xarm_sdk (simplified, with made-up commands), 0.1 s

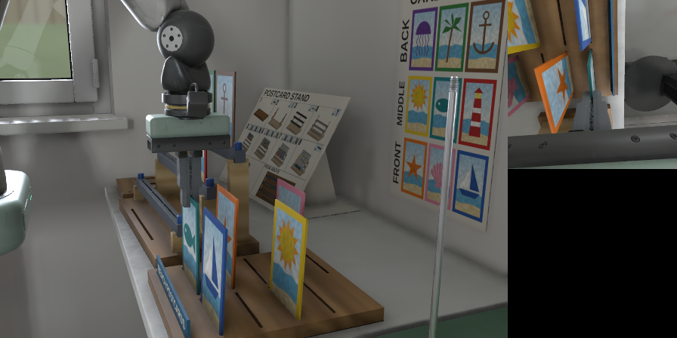R 383 -295 150, -1 0 -100, -100 0 1, 2. Base. Camera 226 -974 348, 35 91 -22, 93 -35 0
arm.set_servo_cartesian([383.5, -295.2, 150.2, 179.6, 0.1, -90.1])
arm.set_gripper_position(13)
base.move(0.0, 0.0, 0.0)

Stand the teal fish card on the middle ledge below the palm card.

arm.set_servo_cartesian([384.7, -292.1, 174.8, 180.0, 0.0, -90.1])
arm.set_gripper_position(0)
base.move(0.1, 0.0, 0.0)
